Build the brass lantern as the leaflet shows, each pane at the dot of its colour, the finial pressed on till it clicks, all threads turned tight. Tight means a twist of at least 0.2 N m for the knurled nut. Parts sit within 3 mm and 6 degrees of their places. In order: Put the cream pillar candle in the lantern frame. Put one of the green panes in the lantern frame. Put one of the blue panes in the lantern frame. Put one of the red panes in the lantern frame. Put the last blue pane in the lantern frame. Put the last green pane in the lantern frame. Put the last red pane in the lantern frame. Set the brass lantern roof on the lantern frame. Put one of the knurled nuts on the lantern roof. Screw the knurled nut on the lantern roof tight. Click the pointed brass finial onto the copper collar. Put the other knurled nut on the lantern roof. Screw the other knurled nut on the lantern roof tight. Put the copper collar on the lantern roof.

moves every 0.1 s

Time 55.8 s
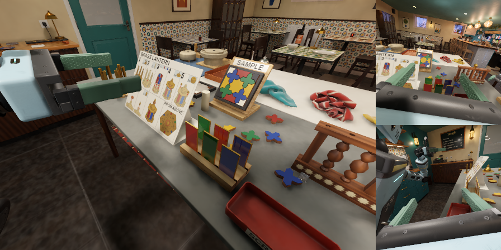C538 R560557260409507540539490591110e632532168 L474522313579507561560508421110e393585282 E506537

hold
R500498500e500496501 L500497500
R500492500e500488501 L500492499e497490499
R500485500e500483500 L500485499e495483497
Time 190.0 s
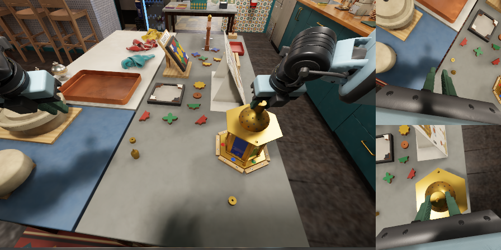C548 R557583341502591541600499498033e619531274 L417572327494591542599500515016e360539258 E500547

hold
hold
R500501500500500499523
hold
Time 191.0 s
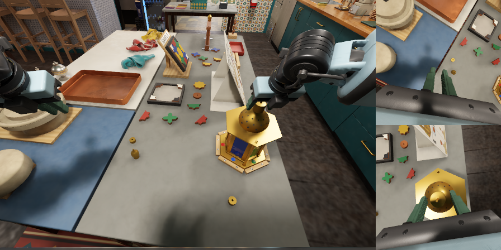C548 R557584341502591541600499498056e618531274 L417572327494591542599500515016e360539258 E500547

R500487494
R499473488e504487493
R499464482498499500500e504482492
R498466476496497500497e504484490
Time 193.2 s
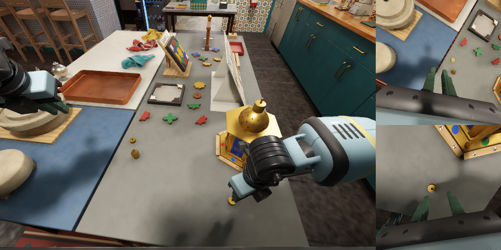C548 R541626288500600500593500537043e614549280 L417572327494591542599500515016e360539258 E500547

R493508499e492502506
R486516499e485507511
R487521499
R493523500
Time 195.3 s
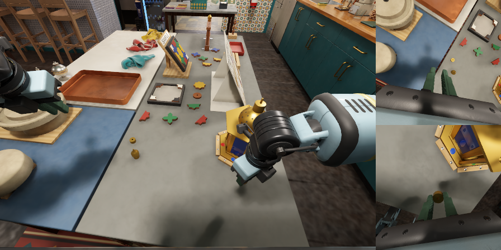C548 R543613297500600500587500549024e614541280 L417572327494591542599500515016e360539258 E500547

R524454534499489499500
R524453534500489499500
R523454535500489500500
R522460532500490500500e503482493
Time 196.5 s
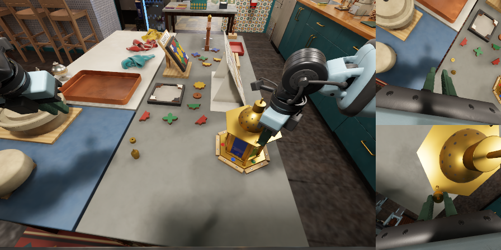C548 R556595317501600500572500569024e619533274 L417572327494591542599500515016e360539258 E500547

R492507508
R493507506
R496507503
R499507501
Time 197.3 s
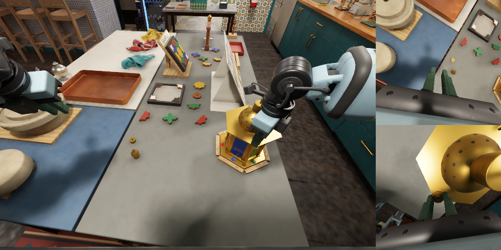C548 R554600319501600500572500569024e617535277 L417572327494591542599500515016e360539258 E500547

R500501500
R500503500
hold
hold
R500502500500523501500
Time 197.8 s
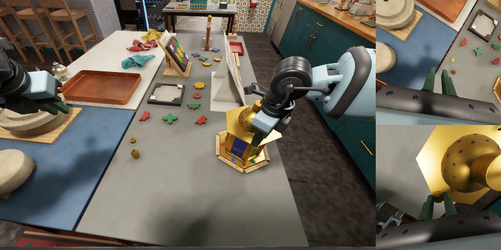C548 R554600319500600500575500566024e617535277 L417572327494591542599500515016e360539258 E500547

R500501499500547501500e499497500
R500501499500555500500
R500501500500554500500
R500501500500555500500
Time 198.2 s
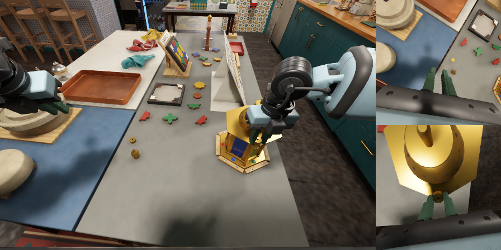C548 R554600319500600500599500489024e617534277 L417572327494591542599500515016e361539258 E500547

R501501500500555500500e498497501
R501501500500554500500
R502501500500554500500
R502501500500555500500e499497500
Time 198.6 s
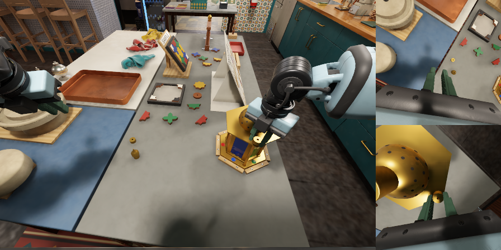C548 R553599319500600500559500419024e617533277 L417572327494591542599500515016e361539258 E500547

R502501499500556500500
R502501499500555500500
R502501498499550500500e501498499
R502501498499531500500
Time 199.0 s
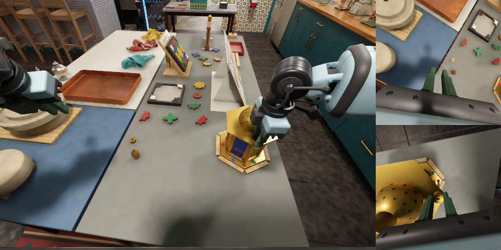C548 R553600319500600500486500401023e617532277 L417572327494591542599500515016e361539258 E500547

R502501498500511500500
hold
hold
R502501498499500500512
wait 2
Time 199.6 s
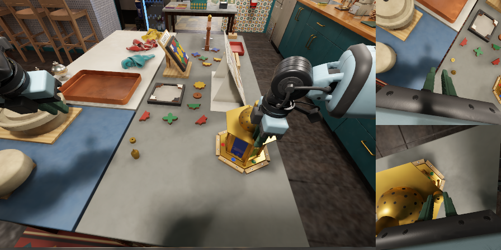C548 R553600319500600500481500402023e617532276 L417572327494591542599500515016e361539258 E500547

hold
hold
R500500500
R499500500500495500500
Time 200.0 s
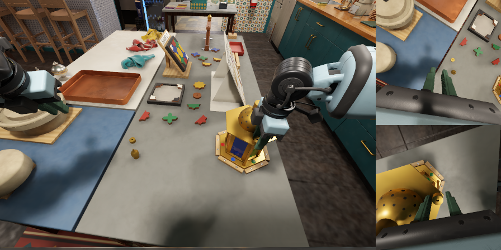C548 R554600319500600499482499402035e617532276 L417572327494591542599500515016e360539258 E500547

R499499500500476500500
R500499500500456500500e500500500
R501500500500447500500
R500500500500445500500
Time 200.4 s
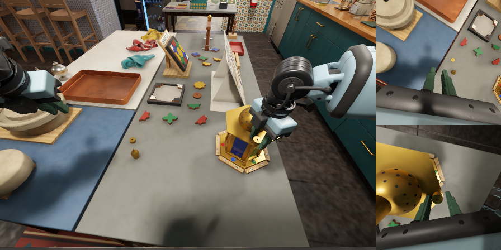C548 R554600319500600499537499407035e617532276 L417572327494591542599500515016e360539258 E500547

R500500500500445499500e499501501
R500500500500444499500
R500500500500444500500
R500500500500445500500
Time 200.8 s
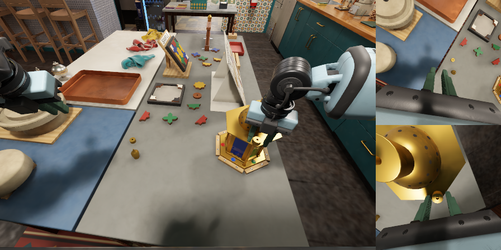C548 R554600319501600499594499466035e617534277 L417572327494591542599500515016e361539258 E500547

R500500500500444500500e500500500
R500500500500445500500
R500500500500445500500
R500501499500445500500
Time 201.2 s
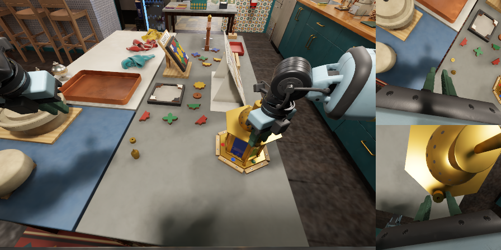C548 R554600319501600500592500539035e617535277 L417572327494591542599500515016e361539258 E500547

R500500500500445500500e500500500
R500500500500444500500
R500500500500444500500
R500500500500445500500
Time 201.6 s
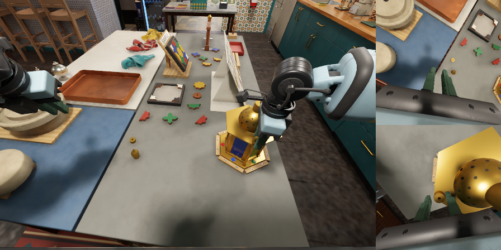C548 R554600319500600500522500598035e617536276 L417572327494591542599500515016e361539258 E500547

R500500500500445500500e500501500
R500500500500445500500
R500500500500445500500
R500500500500445499500e499500501
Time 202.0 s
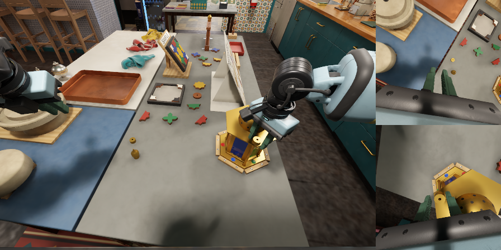C548 R554600319500600500441500581035e618537276 L417572327494591542599500515016e361539258 E500547

R500500500500445499500
R500500500500445500500
R500500500499445500500e500501500
R500500500500445500500
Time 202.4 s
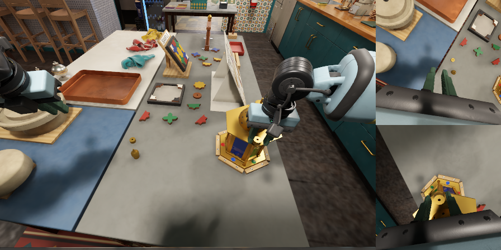C548 R554600319500600499401500510035e618537277 L417572327494591542599500515016e360539258 E500547

R500500500500445500500
R500501500500449499465e499500501
R500500501500468499500
hold
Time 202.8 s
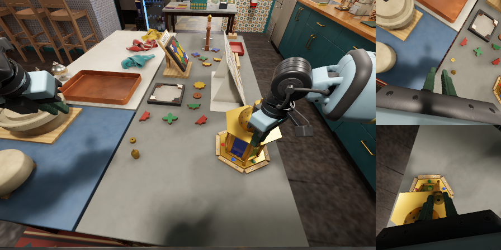C548 R554600319501600500417500444024e617538277 L417572327494591542599500515016e360539258 E500547

hold
R500500499500500500500
hold
hold
R499500499500524500500
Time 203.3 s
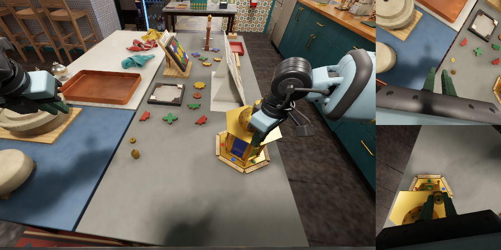C548 R554600319501600500418500443023e617538277 L417572327494591542599500515016e360539258 E500547

R499500499500547500500
R500500500500555501500e499496500
R500500500500555501500
R501500500500555500500
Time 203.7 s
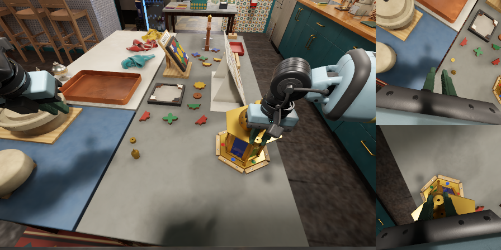C548 R553600319500600499404501527023e617537277 L417572327494591542599500515016e361539258 E500547

R501500500500555500500
R502500500500556500500
R502500500500556500500e501496499
R502500499500556500500
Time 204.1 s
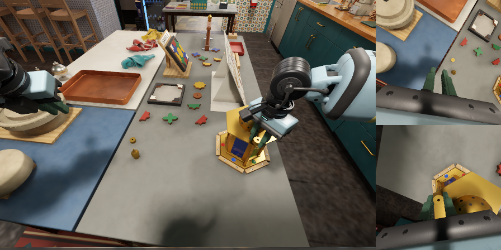C548 R553600319500600499457501590023e617536277 L417572327494591542599500515016e361539258 E500547

R502500499500556500500
R502500499500555500500
R502500499500555500500e500496499
R502500498500555500500
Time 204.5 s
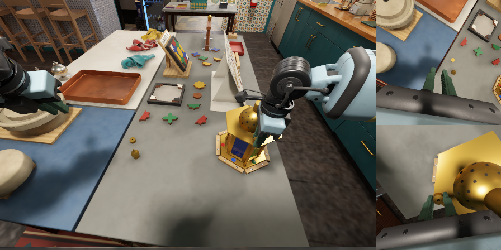C548 R553600319500600499539501592023e617536277 L417572327494591542599500515016e361539258 E500547

R502500498500555500500
R502500497500556500500
R502500497500556500500e500495499
R501500497500555500500
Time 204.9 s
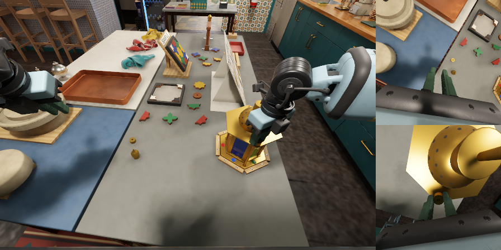C548 R554600319500600500595500532023e617535276 L417572327494591542599500515016e361539257 E500547

R501500496499555500500
R500500496499556500500
R500500496499556500500e499495500
R499500496499555500500
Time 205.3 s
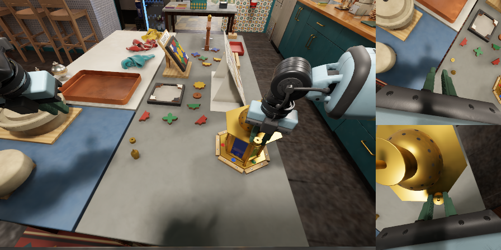C548 R554600319501600500586500450023e617533276 L417572327494591542599500515016e360539257 E500547

R499500496499554501500
R499500496500555501500
R498500497500556501500e499496500
R498500497500555501500
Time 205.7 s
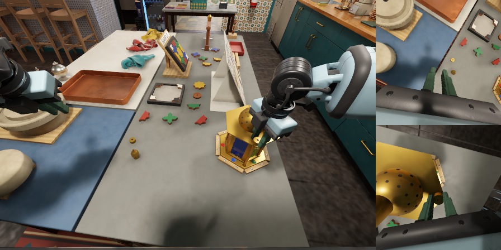C548 R554600319501600500529500404023e616532276 L417572327494591542599500515016e360539258 E500547

R498500498500551501500
R498500498500532501500
hold
R497500499500501501500
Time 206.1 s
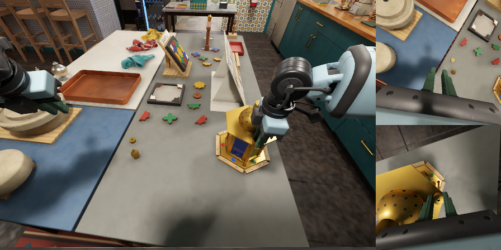C548 R554600319501600499481500402023e616532276 L417572327494591542599500515016e360539258 E500547

hold
R498500499500499501512
hold
hold
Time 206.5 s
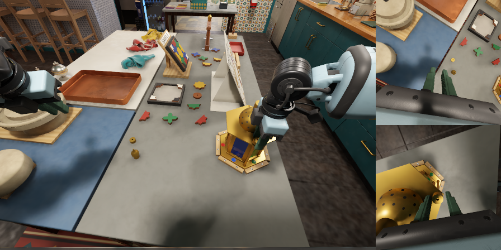C548 R554600319501600499481500402035e617532277 L417572327494591542599500515016e361539258 E500547

R500500500
R500500500500496500500
R500500500500477500500
R500500500500456500500e500501500
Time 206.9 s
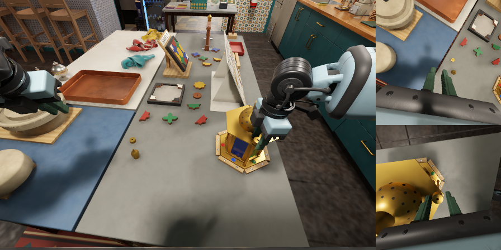C548 R554600319500600499506499400035e617532277 L417572327494591542599500515016e360539258 E500547

R500500500500447500500
R500500500500445500500
R500501500500444500500e499502501
R500500500500445500500
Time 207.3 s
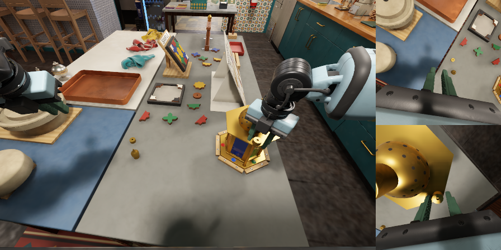C548 R554600319500600499578500438035e617533277 L417572327494591542599500515016e360539258 E500547

R500499500500446500500
R500500500500445500500e500501500
R500501500500445500500
R500500500500444500500
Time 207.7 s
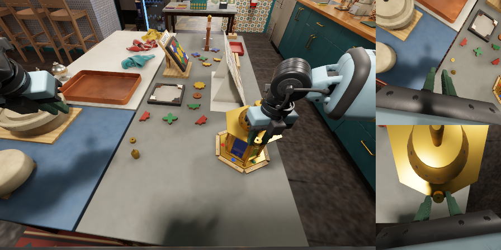C548 R554600319500600499600500507035e617534277 L417572327494591542599500515016e360539258 E500547

R500500500500445500500
R500499500500445500500e500500500
R500500500500444500500
R500500500500445500500
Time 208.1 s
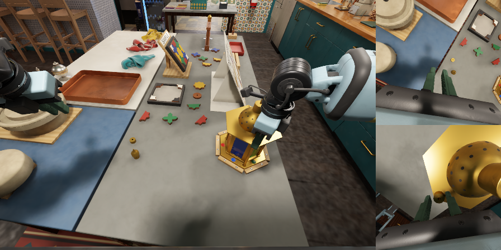C548 R554600319500600499552500585035e617536277 L417572327494591542599500515016e361539258 E500547

R500501500500445500500e499501501
R500500500500445500500
R500500500500444500500
R500500500500445500500
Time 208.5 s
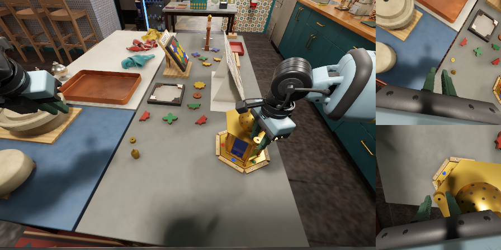C548 R554600318500600499481501598035e617536277 L417572327494591542599500515016e361539258 E500547

R500500500500445500500e500500500
R500500500500445500500
R500500500500445500500
R500500500500445500500e500501500
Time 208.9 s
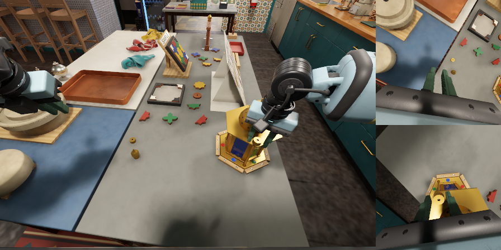C548 R554600319500600499409500542035e618537277 L417572327494591542599500515016e361539258 E500547

R500500500500445500500
R500500500500444500500
R500501500500445499500e499501501
R500500500500449499465
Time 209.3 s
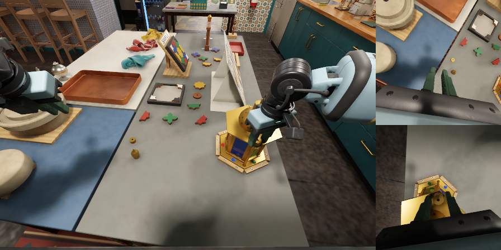C548 R554600319501600500408500460035e617538277 L417572327494591542599500515016e360539258 E500547

R500499500500468500500
hold
R499500500
R499500500500500500500
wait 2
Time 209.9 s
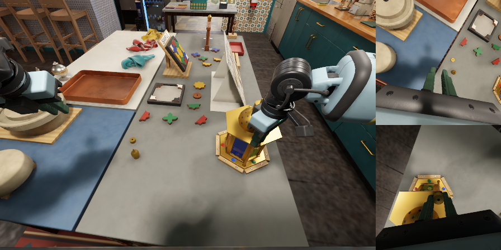C548 R554600319500600500417500444023e617538277 L417572327494591542599500515016e360539258 E500547

R499500500500523500500
R499500500500547500500e500497500
R499500500500555500500
R500500500500555500500
